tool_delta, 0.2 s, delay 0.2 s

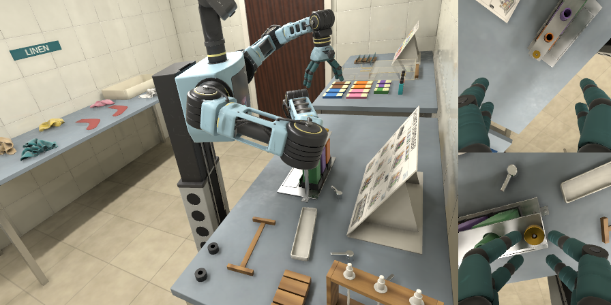R 167 535 895, 0 100 0, -68 0 -73, 33, tips 18 -24 131, 19 25 131, -19 24 131, -19 -24 131. L 321 339 1152, 0 100 0, -99 0 -10, 112, tips 19 66 131, 19 -67 131, -19 -66 131, -19 66 131. Base. Camera 686, -8 46 89, 99 17 0

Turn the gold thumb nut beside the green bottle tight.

R509516500500500386501t500500500i500500500m500500500r500500500 L500500500500500500499t500500500i500500500m500500500r500499500
